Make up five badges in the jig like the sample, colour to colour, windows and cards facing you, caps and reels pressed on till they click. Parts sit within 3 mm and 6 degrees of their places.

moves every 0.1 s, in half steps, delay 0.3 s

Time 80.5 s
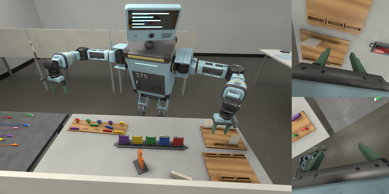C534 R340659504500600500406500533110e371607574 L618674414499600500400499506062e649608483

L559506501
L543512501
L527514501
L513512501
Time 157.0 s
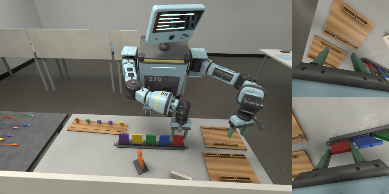C534 R553684413500600498400500506061e485621448 L626660395500600500403500477070e658616464

hold
R500498500
hold
hold
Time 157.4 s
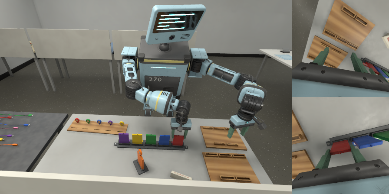C534 R553684413500600498400500505061e485619448 L626659395500600500403500477070e658616464

hold
hold
R500500500499500502510
R500500500499500502509
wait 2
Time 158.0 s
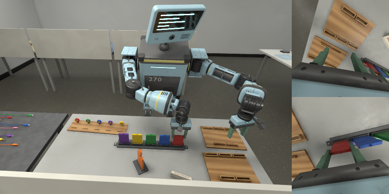C534 R553683413500600498400500505061e485619448 L626659395500600500403500477070e658616464

R500488500
R500468500
R489456503
R474454511
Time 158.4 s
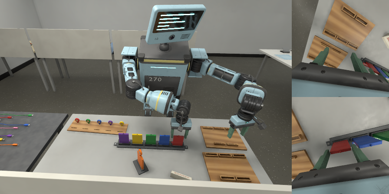C534 R553683413499600498400499505070e485619448 L626660395500600500403500477070e658616464

R447466521
R418486532503500499500
R400504540503502499500e389498502
R396512543e387500510
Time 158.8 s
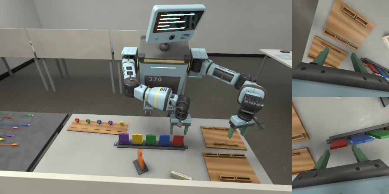C534 R550675414499600497400499505070e481615447 L626660395500600500403500477070e658616464

R396514543e392504518
R395518545e394508526
R396516543502502501500e396506534
R396516543e399504542
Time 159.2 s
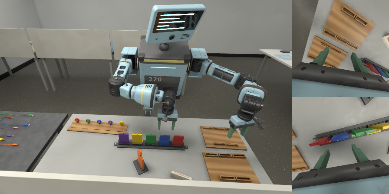C534 R531674421500600497400500506070e459614447 L626659395500600500403500477070e658616464

R396516543e401504550
R397516541503500499500e404502557
R396516543503502499500
R396516543
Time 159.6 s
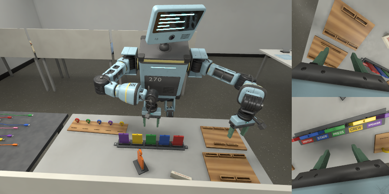C534 R509677431500600498400500507070e436615455 L626659395500600500403500477070e658616464

R397514541
R397516541502502501500
R399514542
R399514542e438488596
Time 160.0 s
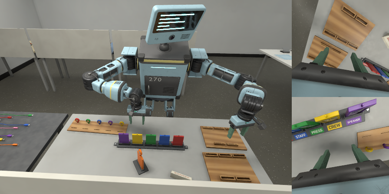C534 R486680441500600499400500508070e415616469 L626660395500600500403500477070e658616464

R400514540
R404514536
R414516535502502501500
R423516531
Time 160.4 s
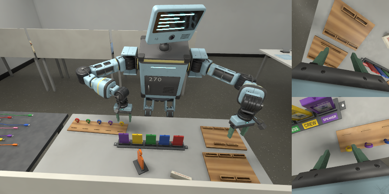C534 R464684450500600499400500509070e399615490 L626660395500600500403500477070e658616464

R438516525
R458518518
R475518509
R489514503
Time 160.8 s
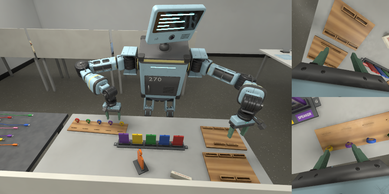C534 R445687458500600500400500510070e391614510 L626660395500600500403500477070e658616464

R497508501
hold
hold
hold
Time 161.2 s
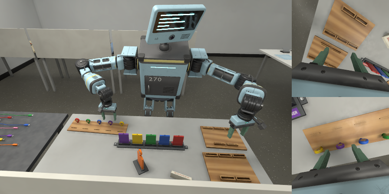C534 R438690461500600500400500510070e390613516 L626660395500600500403500477070e658616464

R500504500500502500472
R502508501
R502512501
R501512498
R500510500
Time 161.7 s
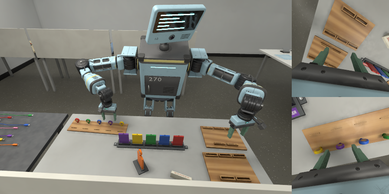C534 R438691461500600500401500510066e390614515 L626660395500600500403500477070e658616464

R500512500
R500522500
R500532500
R500528500
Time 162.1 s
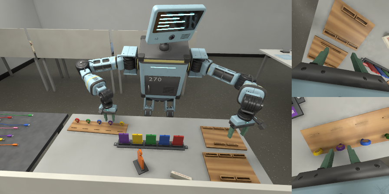C534 R439693461500600500401500511042e390614515 L626660395500600500403500477070e658616464

R500516500
R500506500
hold
hold
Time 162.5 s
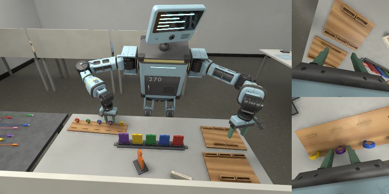C534 R439699461500600500401500511042e391616513 L626660395500600500403500477070e658616464

hold
hold
R500500500500500500480
hold
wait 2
